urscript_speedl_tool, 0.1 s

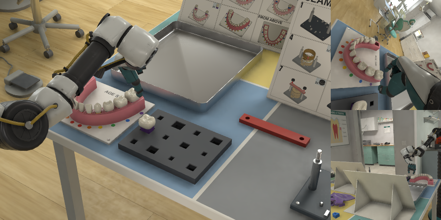R -99 786 1140, 17 97 17, -46 -8 88, 29, tips 15 16 124, 15 77 126, 6 44 74, -10 40 66, -21 39 59. Base. Camera 884, -1 60 80, 100 2 0

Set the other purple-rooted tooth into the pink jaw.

speedl(in_tool([0.002, -0.054, -0.001, 0.07, 0.18, 0.68]), a=5)
rq_move(177)
set_thumb([0.000, 0.000, 0.000])
set_index([0.000, 0.000, 0.000])
set_middle([0.000, 0.000, 0.000])
set_ring([0.000, 0.000, 0.000])
set_little([0.000, 0.000, 0.000])
set_base([0.000, 0.000, 0.00])
